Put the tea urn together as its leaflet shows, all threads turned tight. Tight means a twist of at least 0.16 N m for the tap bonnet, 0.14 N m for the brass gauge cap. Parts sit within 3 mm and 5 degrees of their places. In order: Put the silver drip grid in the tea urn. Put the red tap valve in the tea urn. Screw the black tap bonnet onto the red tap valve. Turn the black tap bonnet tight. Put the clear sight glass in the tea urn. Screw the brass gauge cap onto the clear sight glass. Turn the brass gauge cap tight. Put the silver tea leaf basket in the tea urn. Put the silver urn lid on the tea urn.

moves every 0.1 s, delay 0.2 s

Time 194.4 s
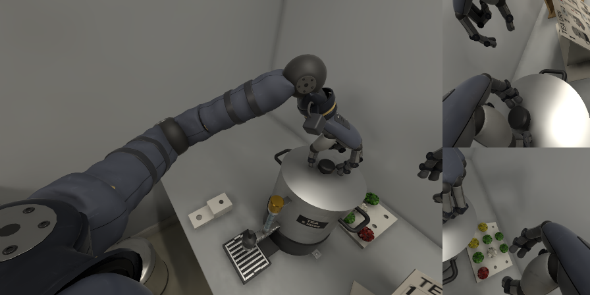C546 R600579301500600500534500594037t515521624i524572626m506573625r490540566l479539560e630527206 L563591322501600498403501525045t515483624i524423626m506423625r490459563l478460558e472583337

L497478499r500501501
L494468497l501500501
L487464493
L477467489
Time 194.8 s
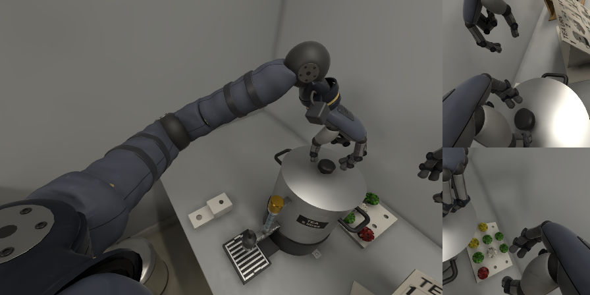C546 R600579301500600500534500594037t515521624i524572626m506573625r490540566l479539560e630527206 L562584322501600498403501525045t515483624i524423626m506423625r490460565l478461559e472580338

L468476484
L461487481
L457495479
L456499478
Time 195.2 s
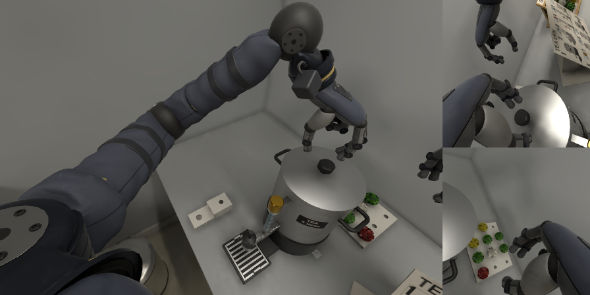C546 R600579301500600500534500594037t515521624i524572626m506573625r490540566l479539560e630527206 L551571316501600499403502525045t515483624i524423626m506423625r490460566l479461560e469574340

L462500481
L473501487499500501500
L484501492
hold
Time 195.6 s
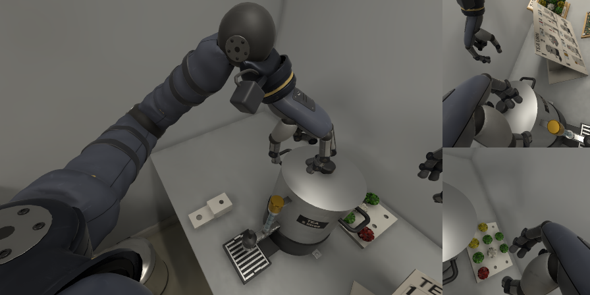C546 R601579301500600500534500594037t515521624i524572626m506573625r490540566l479539560e630527206 L533571307502600499403502525045t515483624i524423626m506423625r490460566l479461560e457575341

hold
hold
hold
hold
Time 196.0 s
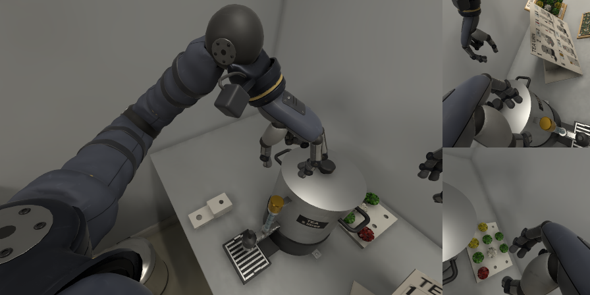C546 R600579301500600500534500594037t515521624i524572626m506573625r490540566l479539560e630527206 L530571306501600498403501525045t515483624i524423626m506423625r490460566l479461560e454576341

hold
hold
hold
hold
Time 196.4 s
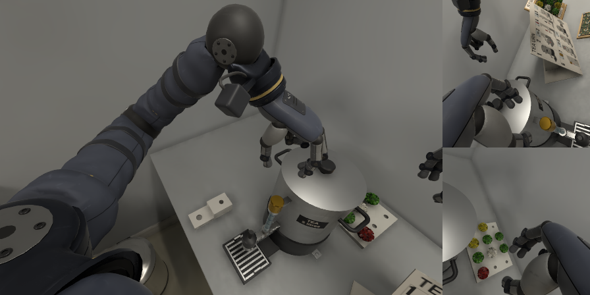C546 R601579301500600500534500594037t515521624i524572626m506573625r490540566l479539560e630527206 L530571306501600498403501525045t515483624i524423626m506423625r490460566l479461560e454576341

hold
hold
hold
hold
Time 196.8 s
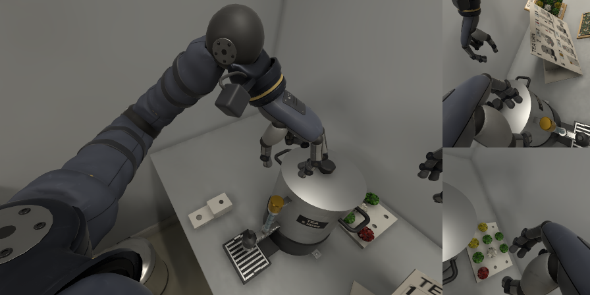C546 R600579301500600500534500594037t515521624i524572626m506573625r490540566l479539560e630527206 L530571306501600498403501525045t515483624i524423626m506423625r490460566l479461560e454576341

done
